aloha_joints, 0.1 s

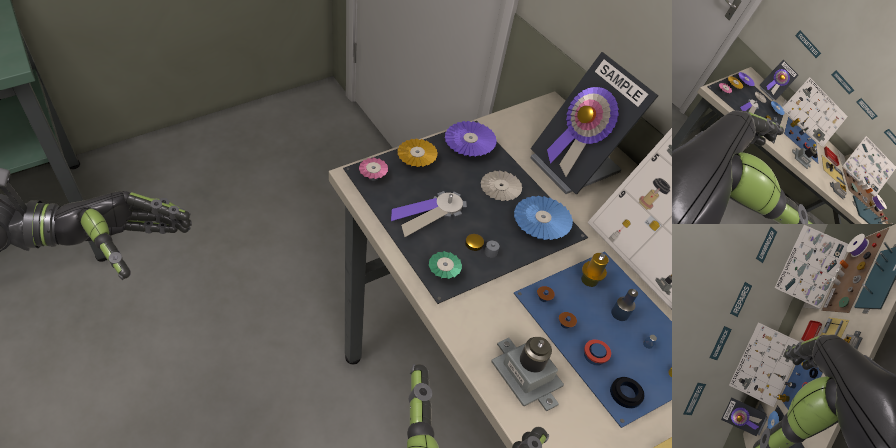R joints 134 51 -86 112 -124 94 -9, 508 -245 421, 95 31 -5, 28 -91 -31, 96, tips 15 -12 123, 21 106 124, 4 106 125, -13 107 122, -28 104 102. L joints 49 60 -8 107 99 -59 73, 491 241 277, 14 -98 -17, -99 -15 5, 96, tips 15 12 123, 21 -106 124, 4 -106 125, -13 -107 122, -28 -104 102. Torso joints 223. Base. Camera 248 -310 965, 48 43 -77, 66 -75 -1
[0.862, 1.048, -0.140, 1.859, 1.727, -1.033, 1.280, 1.00, 0.015, 0.012, 0.123, 0.021, -0.106, 0.124, 0.004, -0.106, 0.125, -0.013, -0.107, 0.122, -0.028, -0.104, 0.102, 2.342, 0.893, -1.508, 1.963, -2.173, 1.637, -0.156, 1.00, 0.015, -0.012, 0.123, 0.021, 0.106, 0.124, 0.004, 0.106, 0.125, -0.013, 0.107, 0.122, -0.028, 0.104, 0.102, 0.223, 0.000, 0.000, 0.000]

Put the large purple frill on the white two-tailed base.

[0.862, 1.048, -0.140, 1.859, 1.728, -1.033, 1.280, 1.00, 0.015, 0.012, 0.123, 0.021, -0.106, 0.124, 0.004, -0.106, 0.125, -0.013, -0.107, 0.122, -0.028, -0.104, 0.102, 2.342, 0.894, -1.508, 1.964, -2.173, 1.637, -0.156, 1.00, 0.015, -0.012, 0.123, 0.021, 0.106, 0.124, 0.004, 0.106, 0.125, -0.013, 0.107, 0.122, -0.028, 0.104, 0.102, 0.223, 0.044, 0.020, -0.071]
